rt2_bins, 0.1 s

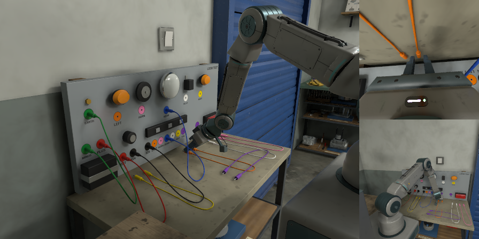R 707 -109 26, 70 11 -71, -15 99 0, 23. Base. Camera 8 620 453, 69 -67 -29, -69 -72 0

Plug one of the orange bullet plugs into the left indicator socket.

0 128 128 127 128 128 128 202 128 128 128
